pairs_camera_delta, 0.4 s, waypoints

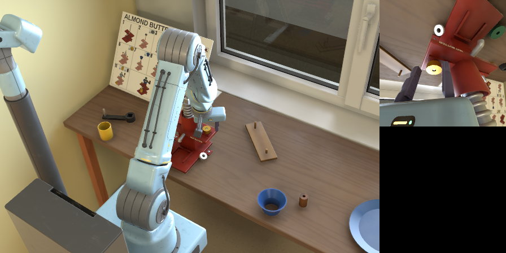R 42 7 1700, 2 64 77, -100 6 -2, 45. Camera 1295, -7 -73 -68

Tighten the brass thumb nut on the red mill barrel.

position x=+8 y=+7 z=-9 rotation rx=-3.7 ry=-37.6 rz=-35.5
